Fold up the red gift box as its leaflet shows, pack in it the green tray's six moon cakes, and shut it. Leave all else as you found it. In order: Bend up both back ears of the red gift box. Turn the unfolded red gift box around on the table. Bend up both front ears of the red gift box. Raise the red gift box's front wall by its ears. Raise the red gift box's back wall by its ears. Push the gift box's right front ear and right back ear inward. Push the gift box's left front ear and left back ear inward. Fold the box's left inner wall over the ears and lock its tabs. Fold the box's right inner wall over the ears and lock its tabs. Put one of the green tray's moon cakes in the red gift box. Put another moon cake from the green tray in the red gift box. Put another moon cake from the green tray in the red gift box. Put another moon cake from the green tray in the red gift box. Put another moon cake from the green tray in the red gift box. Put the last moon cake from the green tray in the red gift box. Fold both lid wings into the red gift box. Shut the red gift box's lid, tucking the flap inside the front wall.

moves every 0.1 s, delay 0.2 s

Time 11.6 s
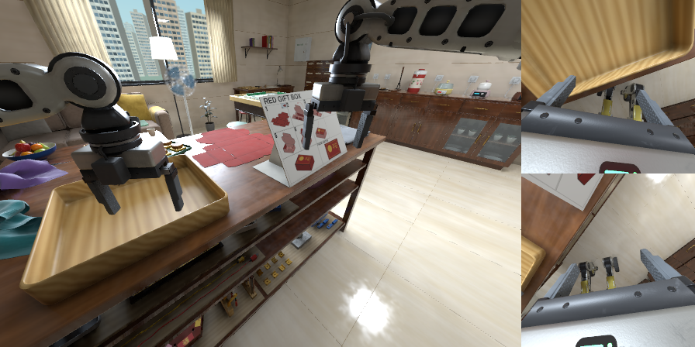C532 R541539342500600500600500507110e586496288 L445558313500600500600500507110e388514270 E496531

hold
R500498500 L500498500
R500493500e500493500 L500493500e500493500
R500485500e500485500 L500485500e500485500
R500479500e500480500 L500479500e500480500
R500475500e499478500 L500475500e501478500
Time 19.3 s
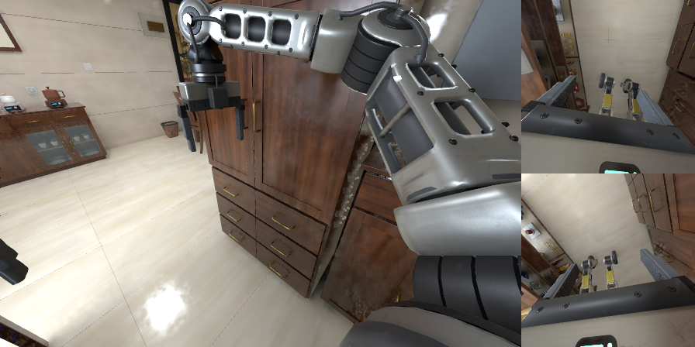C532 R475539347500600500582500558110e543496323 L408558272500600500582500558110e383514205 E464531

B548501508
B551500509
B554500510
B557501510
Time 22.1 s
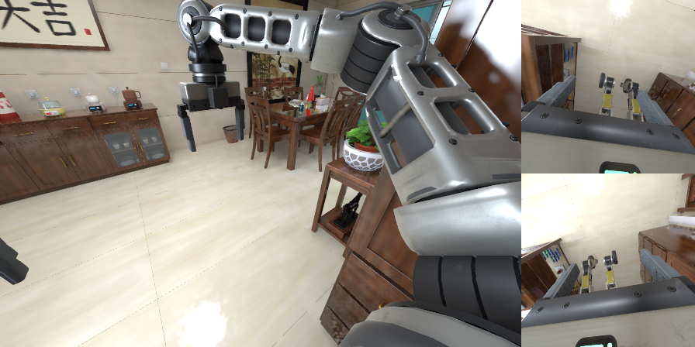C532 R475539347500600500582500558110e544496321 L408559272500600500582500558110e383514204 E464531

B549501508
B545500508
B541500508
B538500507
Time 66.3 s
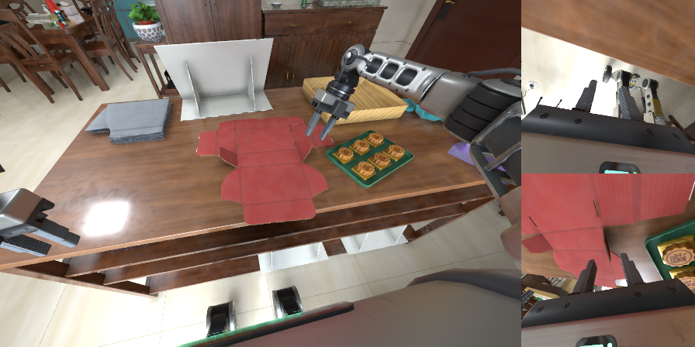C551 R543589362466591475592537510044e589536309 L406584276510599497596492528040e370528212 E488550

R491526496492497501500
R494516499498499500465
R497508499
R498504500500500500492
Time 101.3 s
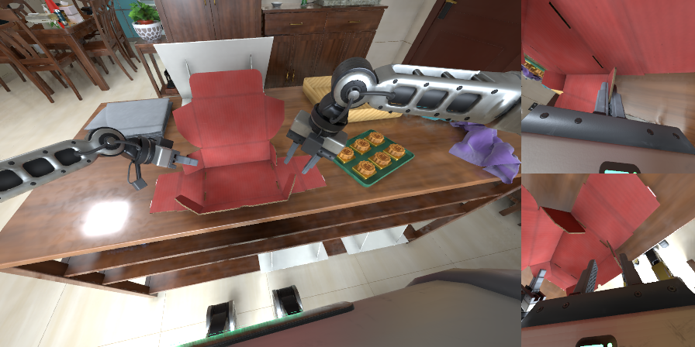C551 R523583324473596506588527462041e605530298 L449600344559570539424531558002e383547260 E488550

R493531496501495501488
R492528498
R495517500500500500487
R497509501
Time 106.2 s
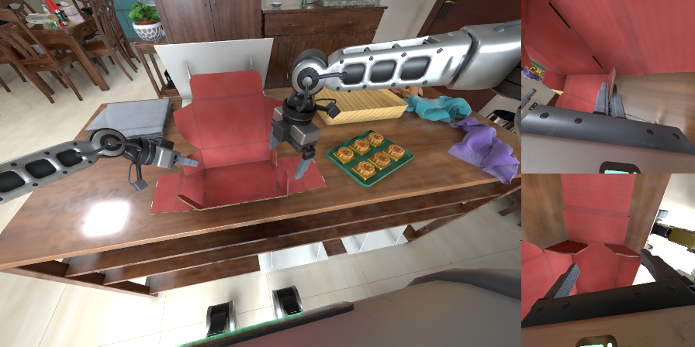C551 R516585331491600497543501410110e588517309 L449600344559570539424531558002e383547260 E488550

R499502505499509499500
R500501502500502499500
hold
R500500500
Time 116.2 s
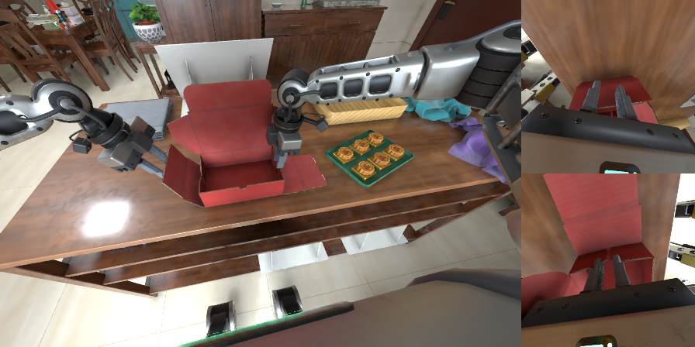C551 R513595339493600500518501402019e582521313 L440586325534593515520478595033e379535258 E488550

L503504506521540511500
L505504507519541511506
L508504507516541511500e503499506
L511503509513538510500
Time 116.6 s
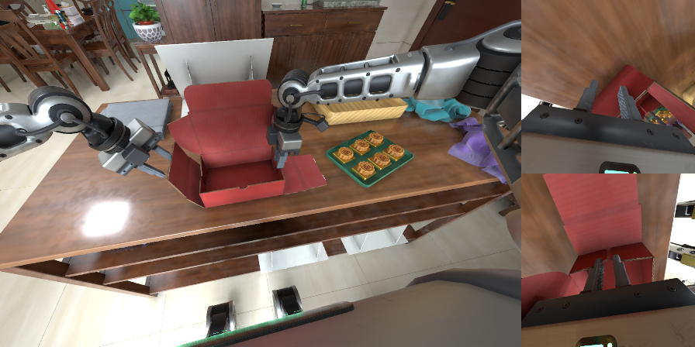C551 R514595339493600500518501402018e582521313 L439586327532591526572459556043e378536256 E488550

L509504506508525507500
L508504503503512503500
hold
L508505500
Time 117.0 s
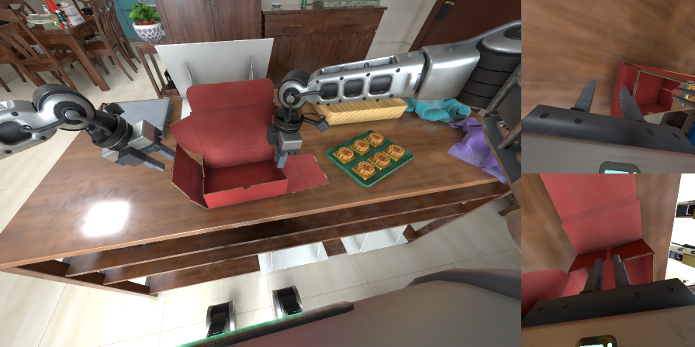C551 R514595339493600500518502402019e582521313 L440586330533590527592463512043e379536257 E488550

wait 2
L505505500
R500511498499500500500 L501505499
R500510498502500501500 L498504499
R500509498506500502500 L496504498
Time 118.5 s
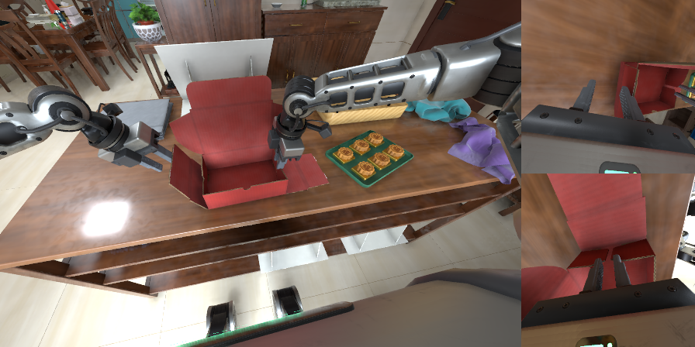C551 R513595339490599513518515403020e585520311 L438586329533590527592463509045e378536256 E488550

L526492500
R502509499 L527498501
L527505502500500498500
L526510503501500497509
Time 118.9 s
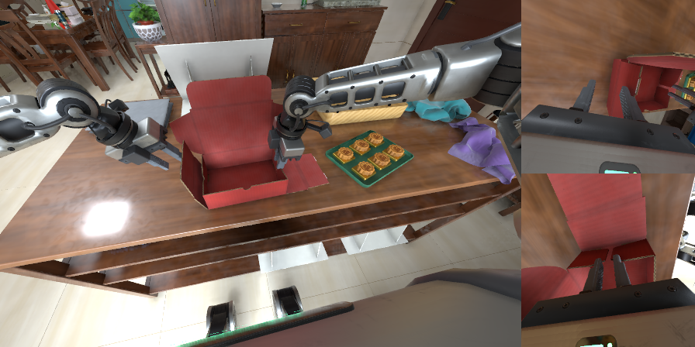C551 R513595339490599513518515403020e585520311 L445583329532591527592463513045e380535260 E488550

R503509500 L523514506501501497500
L522517508502501498514
L521517510504500501500
L519517510506499504500
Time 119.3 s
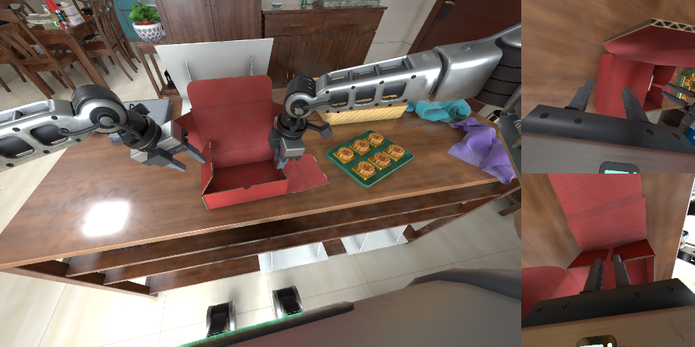C551 R514595339489599513518515403019e585520311 L456587330535589528591460512053e384538265 E488550

R502509499 L512515507507498510500
L505511504507497513500
L501505502504497509500e507496509
Le503496504
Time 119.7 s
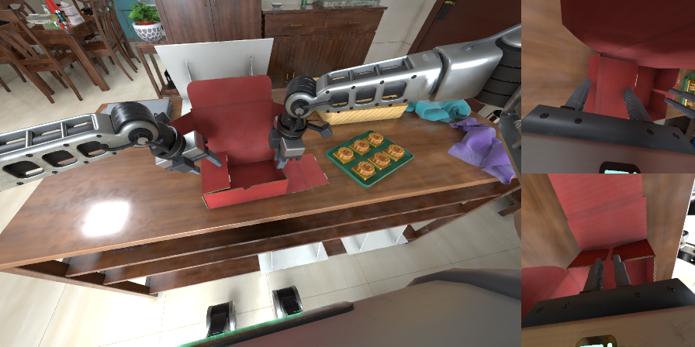C551 R514595339489599513518515403020e586520311 L464593333529589536593466510060e390541271 E488550

hold
hold
L499506501504498506495
L498509501507496512491
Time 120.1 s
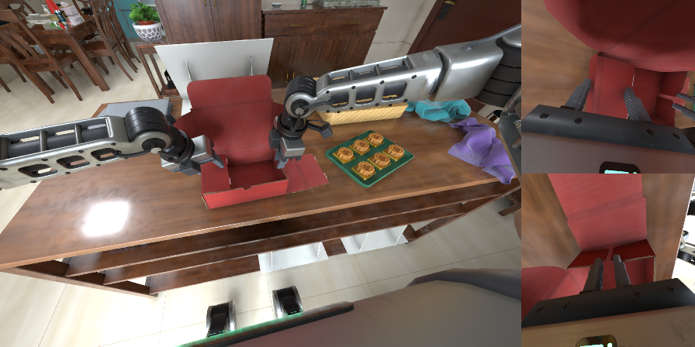C551 R514595339489599513518515403020e585520311 L464594334521589540596472511060e391540273 E488550

L498510500508494514500
L498510500508493513494
L498510500508493513500
L499511499507493513492
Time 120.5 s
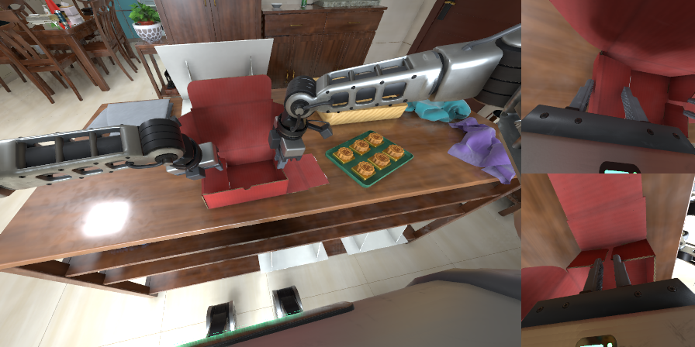C551 R514595339489599513518515403020e585520311 L464596334507587549598484514051e395540277 E488550

L496511499506496515500
L496511499505499515490
L493510498504500512486
L494508498503500507490
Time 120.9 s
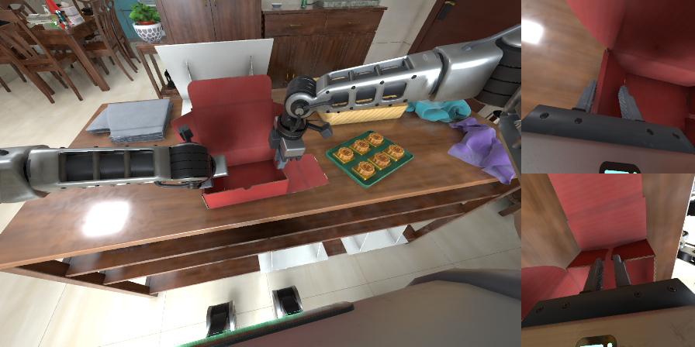C551 R514595339489599513518515403020e586520311 L462599333485579559598503522040e402542282 E488550

L495507499501500504472
L496505499
L496505499
L496505499499499501500
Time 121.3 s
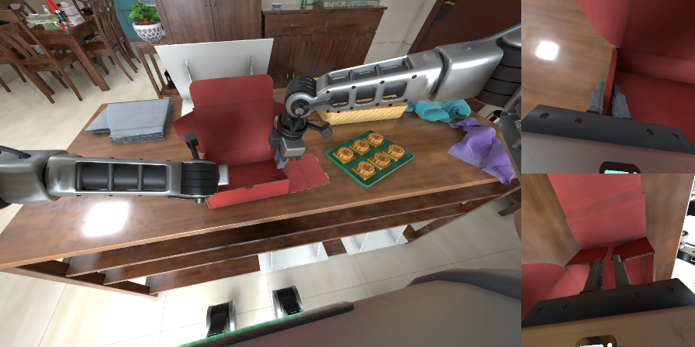C551 R514595339489599513518515403019e586520311 L460600332476573564597513521013e404543283 E488550

L496505499499498499500
L496504499500498496500
L496503500500498495500
L496503500500498495500
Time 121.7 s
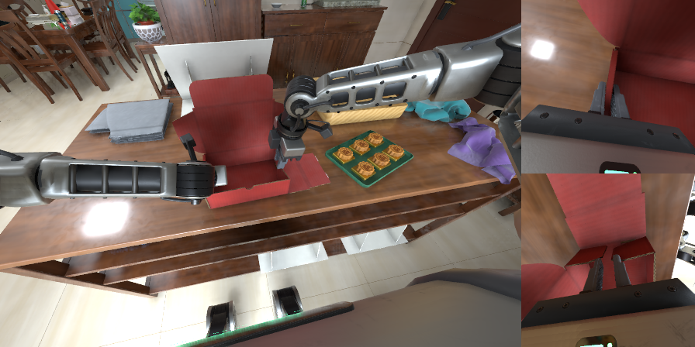C551 R514595339489599513518515403020e585520311 L460601332480573565597508521011e402543282 E488550

L496503500500499497500
hold
hold
L498507501499500500508
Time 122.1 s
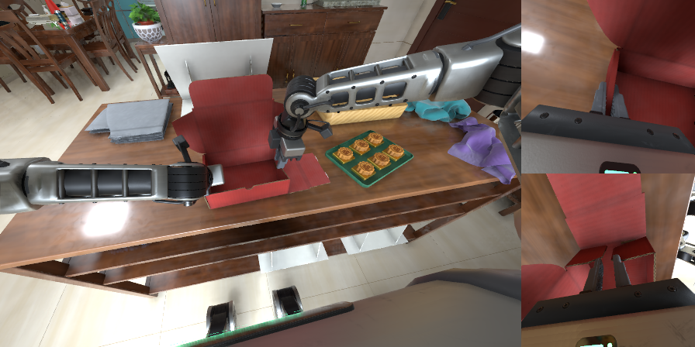C551 R514595339489599513518515403019e585520311 L460601332485574566598500522009e399544280 E488550

L500512501
L500516501
L500519501
L500520501
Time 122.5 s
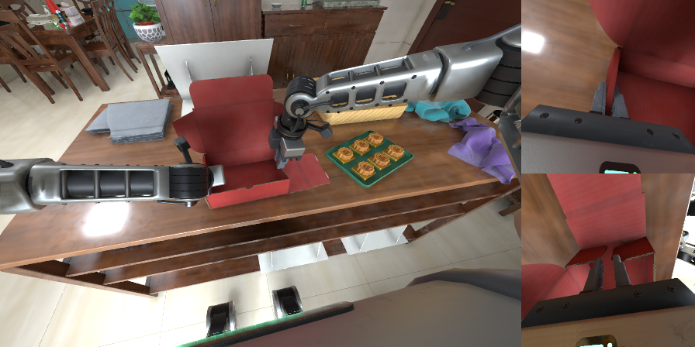C551 R514595339489599514518515403019e585520311 L460602332484573566597500522009e400545280 E488550

L500522501
L500521501
L499520502501500500510
L499519502502500501504
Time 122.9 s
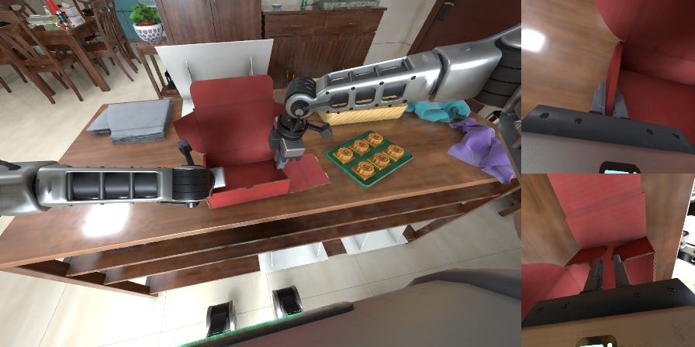C550 R514595339489598514518516403019e585520311 L460604333485575565597500522010e400546281 E488550

hold
hold
hold
hold
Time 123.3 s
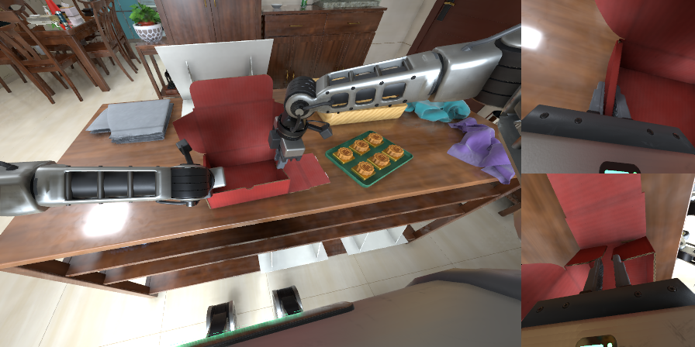C550 R514595339489598514518516403019e585520311 L461604332487576564598499522014e400546280 E488550

hold
R511496502497500498510 L498515503503499503495
R522486505495499497522 L498512503503499503486
R533487509493498496500 L497508502
R542497511491497496500 L496506502
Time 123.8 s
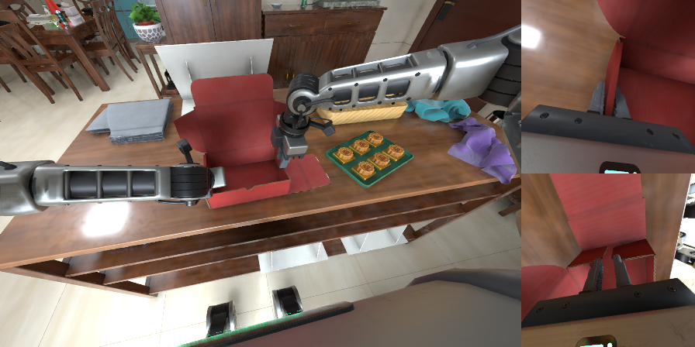C551 R517593339491599511518513403036e586519310 L461604332488577563598498521012e400545280 E488550

R546507512493498497500 L497505503
R546513512496499498496
R544517511498500498500
R542520511499500499482
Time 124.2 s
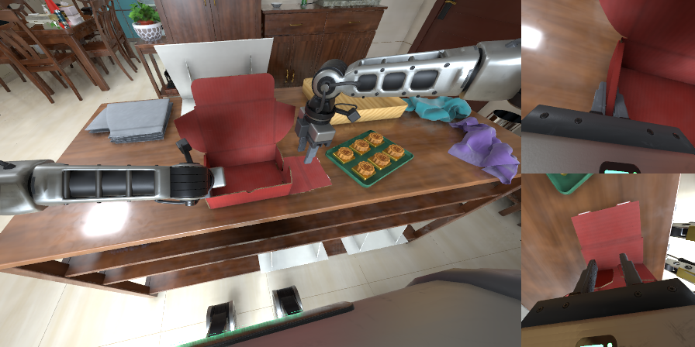C551 R535592344495600501522502402041e595520305 L461604332487577563598499521009e400545280 E488550

R538523510500500498500e512507491
R532522508501500496500e507503494
R519514505 L497506503
R507506503
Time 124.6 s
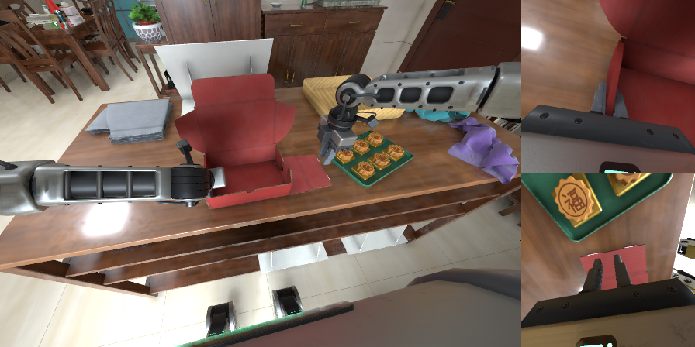C551 R553601348498600499522500402022e602524300 L461604332487576563598500521009e400545280 E488550

hold
hold
hold
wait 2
R500502501
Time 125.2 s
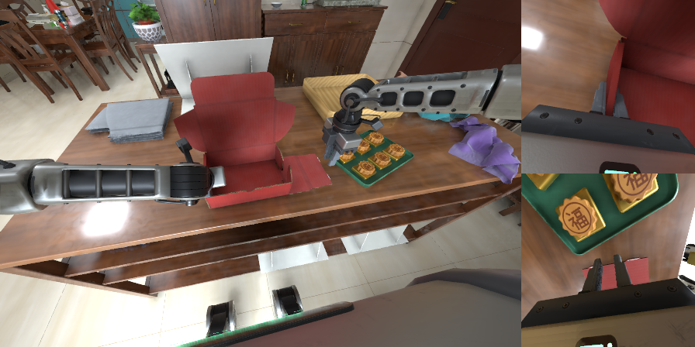C551 R556603348500600500522500403022e603524299 L461604332487576563598500521009e400545280 E488550

hold
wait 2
R485496495498501507524 L498506503
R470492490497501514539 L499506503504500501500
R462492488496501516500
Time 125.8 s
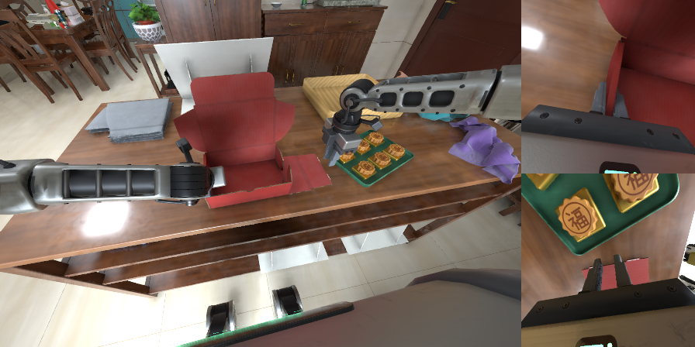C551 R556603349500600500522500402022e603524299 L461604332486576563598500521009e400545280 E488550

R458494488496501516506 L499506503503500501500
R454496489496500514500
R453498490497500512500 L499506503
R458499492498500509500
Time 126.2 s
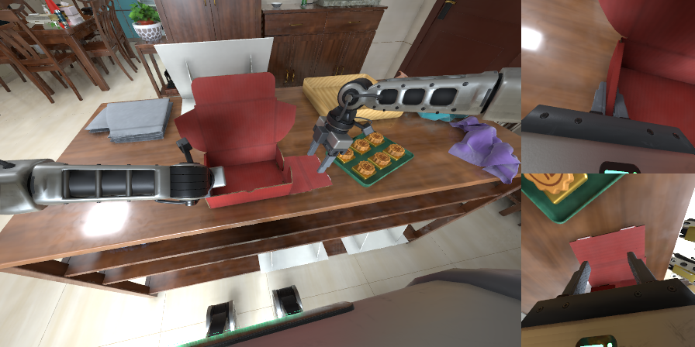C551 R541600344478597495521500402067e603525299 L461604332487576563598500520009e400545280 E488550

R466499493498500506500e487501510
R469499494498500505500e486499510
R470501494499500505516
R471502494500500504500
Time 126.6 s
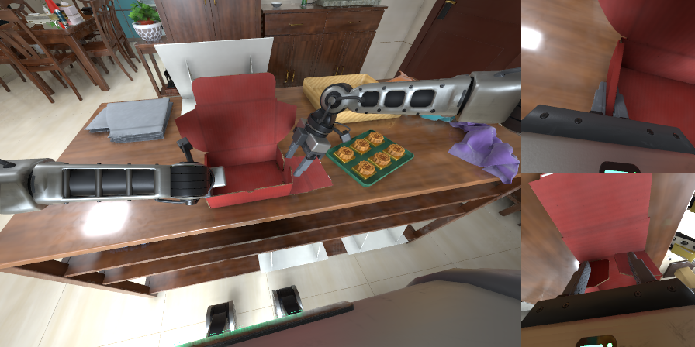C551 R522599340465593492521499402067e598528304 L461604332487577563598500520009e400545280 E488550

R474502495500500503535
R480501496
R486501498
hold
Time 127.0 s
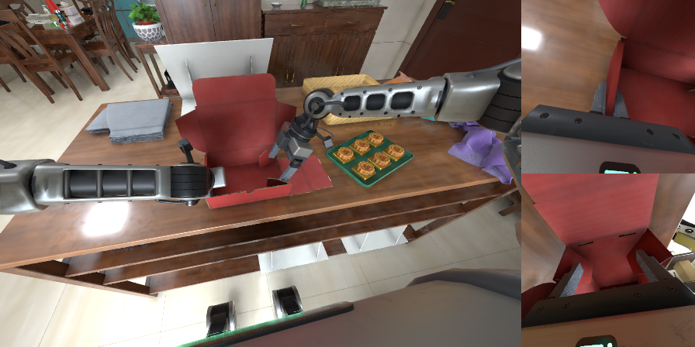C551 R510600337460591491521500402102e592529308 L461604332487577563598500519009e400545280 E488550

R498501501500500501479
R505501502
R512500503500500500490
R523499505500500498490
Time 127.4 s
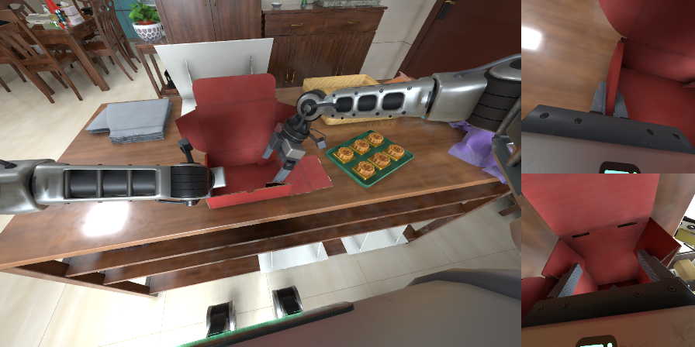C551 R506600336459591491521500402087e590529309 L461604332487577563598500520009e400545280 E488550

R531499507500500497490
R537497509500500496490
R536493509501500494482
R521483505502500489500e503481497
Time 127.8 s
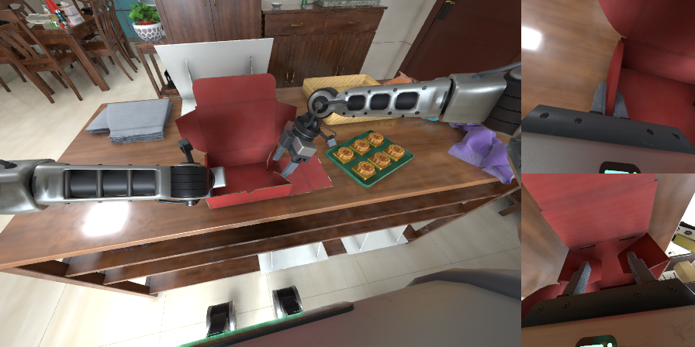C551 R516599338461592491521500402067e595529306 L461604332488577563598500519009e400545280 E488550

R503476501503500485500
R486481498504500482500
R478492496503500481500
R482498497502500487500
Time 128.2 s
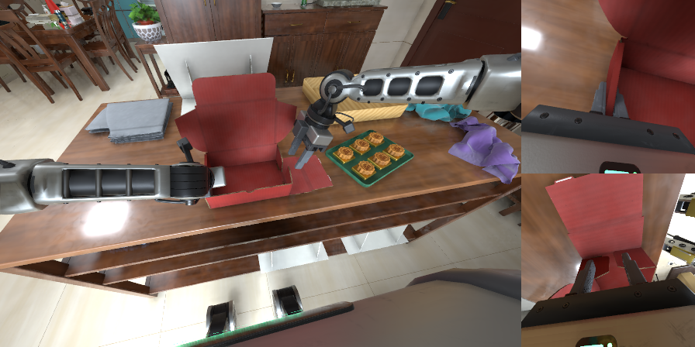C551 R525592340474597494521500402049e597522304 L461604332488577563598500519009e400545280 E488550

R492499499501500495497
R499500500500500499497
hold
hold
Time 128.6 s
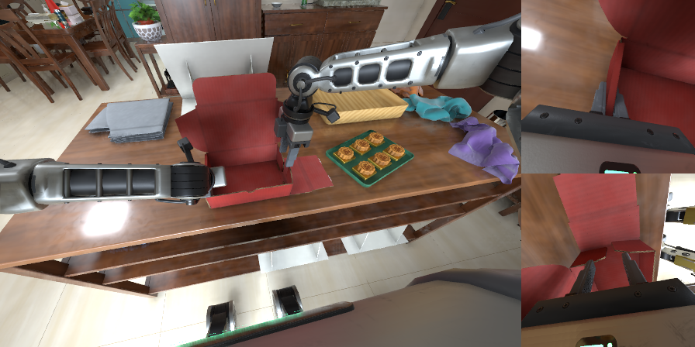C551 R518589339493600498520499402046e585517310 L461604332488577563598500519009e400545280 E488550

hold
hold
R501508499500501500500
R502514498500502500500 L498505503504499501510
R502513498 L498505503504500501504
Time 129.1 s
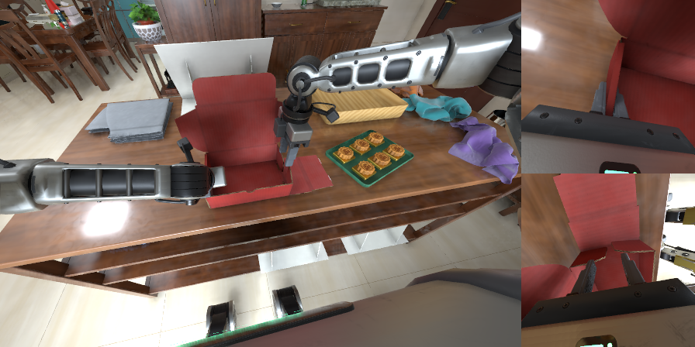C551 R518589339493600498520499402046e585517310 L461604332488577563598500519009e400545280 E488550

R501510499 L498504503504501501500
R500511500499500499503
R499512500499500499496
R498513500500500500500
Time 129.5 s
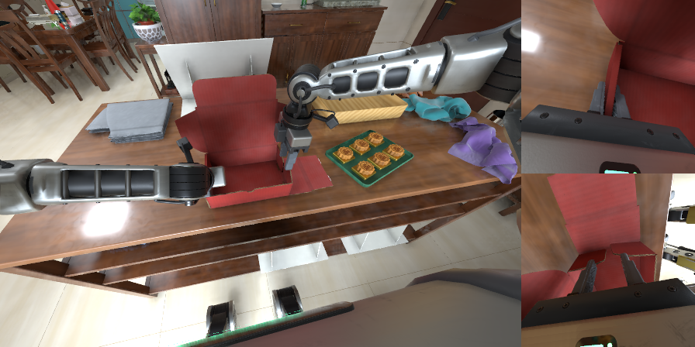C551 R518592338493600499519500402045e585518311 L461603333489575565598499518013e400544280 E488550

R498514499500500500487
R498513499 L497510502
R499511499498500499489 L497513502
R500511499498500499500 L497517502
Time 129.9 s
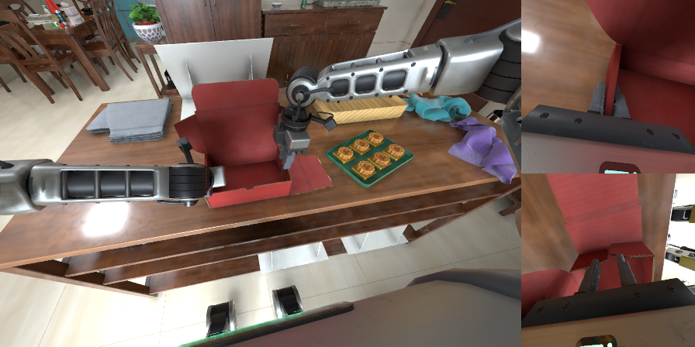C551 R517593338493600500519502402031e585518311 L461603333489575565598499518013e400544280 E488550

L496519501
L496519502
L496520502
L496519502
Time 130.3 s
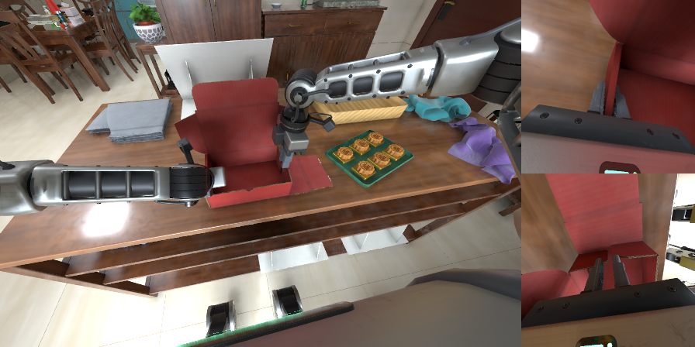C551 R517594339493600500518502402017e584519312 L461604333489575565598499518013e400545280 E488550

hold
hold
R500507499 L496513502
R500506499 L496509502
R500504499 L496505503
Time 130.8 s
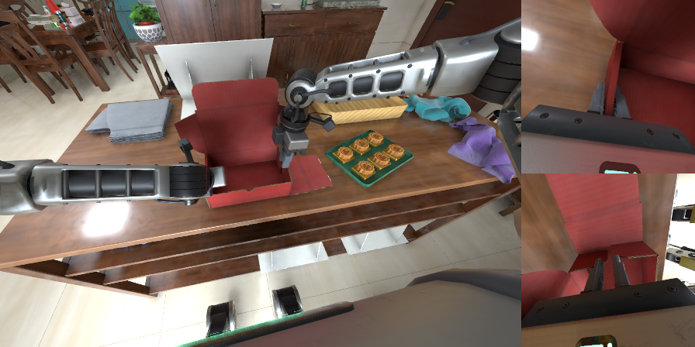C550 R517594339493600500519502402017e584519312 L462604333490576564598499518013e400545280 E488550

L496502503
R501504499 L496502502
L497503502503499502487
hold
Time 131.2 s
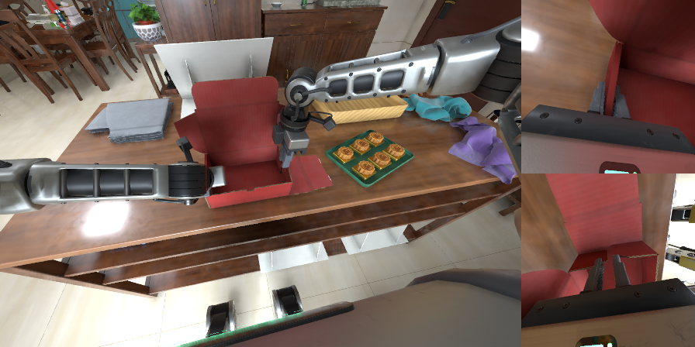C551 R517594338493600500519501402018e584518311 L461603332489576564598499518013e399544280 E488550

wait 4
L498505502
L498508502
L498512502
L498516502
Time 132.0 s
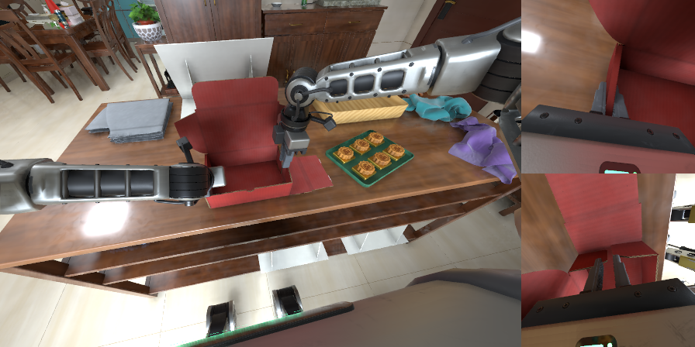C551 R517594338493600499519501402019e585519311 L461603332488575565598500518009e400544280 E488550

L498519502
L498521502501500500500
L498521501
hold
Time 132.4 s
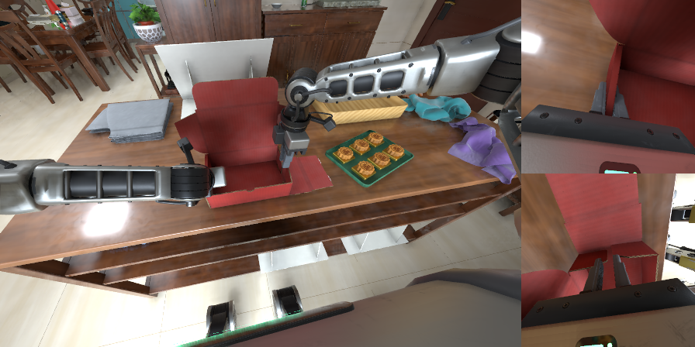C551 R517594339493600500518501402019e584519311 L461603333487575565598500519010e400545280 E488550

L497521501500500500505
hold
hold
hold
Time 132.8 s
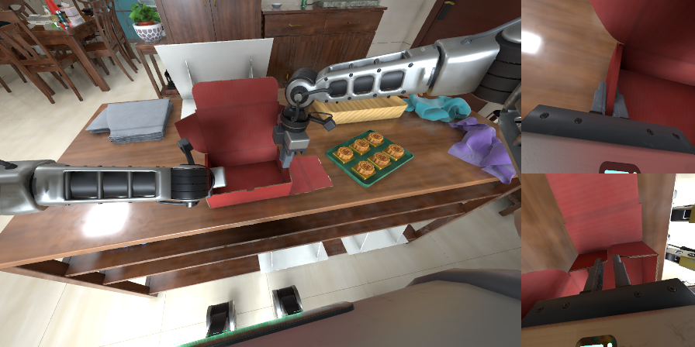C551 R517594339493600500518501402019e584519312 L461603333488575565598500519009e400545280 E488550

hold
hold
hold
L497519502502500501510
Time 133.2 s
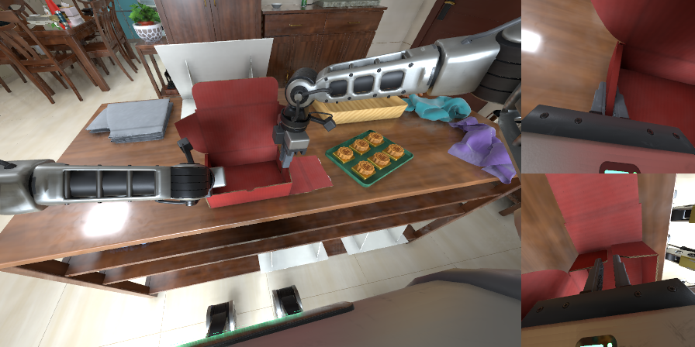C551 R517594339493600500518501402019e584519312 L461604333488575564598500519010e400545280 E488550

L497519502502500501507
hold
hold
hold
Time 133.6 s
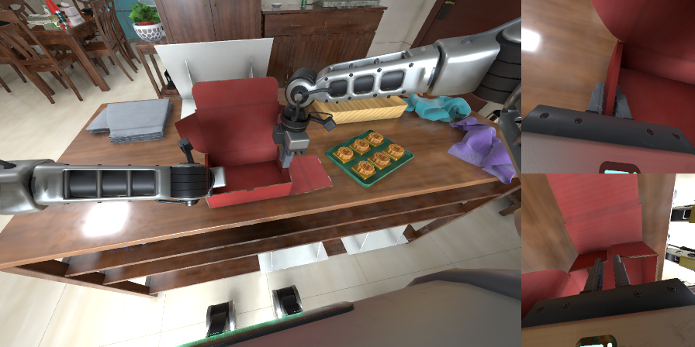C551 R517594338493600500518501402019e584519311 L461604333489576564598500518016e400545280 E488550

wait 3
L496513503
L496510502504499502496
L496507503
R502502500499500500516 L496505502504499502487
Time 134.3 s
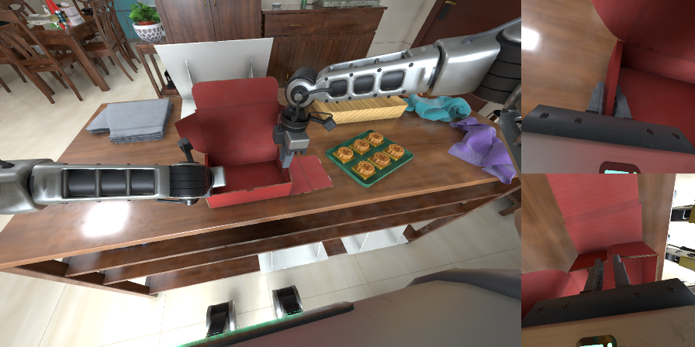C551 R517594338493600500518501402019e584519311 L461604332489577563598499518016e400545280 E488550

R515494502499500499500 L496505502
R531488505500500498521
R544495510500500498500 L498505503503500501500
R551506511500500498494e529501482
